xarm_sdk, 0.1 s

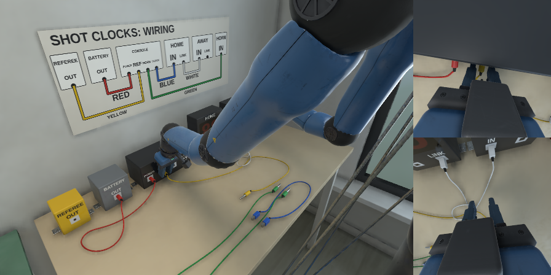R 546 -340 111, 37 0 -93, 0 -100 0, 31. L 670 86 50, 37 0 -93, 0 -100 0, 28. Base. Camera -5 495 640, 63 -60 -49, -70 -71 -3
right.set_servo_cartesian([546.4, -340.0, 110.9, -179.7, -22.0, -0.1])
right.set_gripper_position(280)
left.set_servo_cartesian([669.8, 86.1, 50.5, 179.8, -21.4, 0.3])
left.set_gripper_position(250)
base.move(0.0, 0.0, 0.0)

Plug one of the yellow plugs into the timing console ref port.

left.set_servo_cartesian([669.7, 86.0, 50.3, 179.8, -21.4, 0.3])
left.set_gripper_position(283)
